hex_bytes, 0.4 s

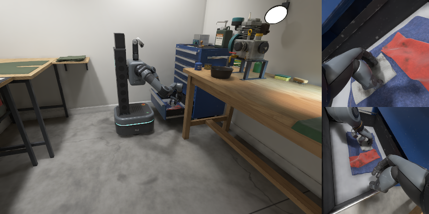R 215 771 1847, -24 96 -15, 43 25 87, 20, tips 17 29 124, 25 65 125, 6 65 124, -14 66 121. L 198 940 2135, 1 100 0, -93 1 -36, 53, tips 17 -12 123, 27 -81 125, 6 -82 124, -16 -82 121. Base. Camera 1126, 1 42 91, 100 -3 0

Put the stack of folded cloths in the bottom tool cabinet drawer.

800800800800800800CAF80080080080080080080080080080080080080680482A8008008006907FF81A8018027E98008008008008047E3800800800800
